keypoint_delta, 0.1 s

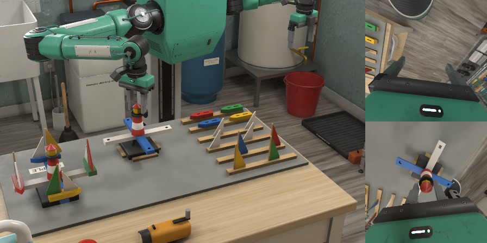R -143 819 1581, 0 100 -1, -87 0 50, 40. L 471 739 2001, 0 100 1, 78 -1 62, 110. Base. Camera 1833, 0 48 88, 100 -1 0

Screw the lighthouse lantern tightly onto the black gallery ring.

R499500500509500527494500473 L500500500 B500500500
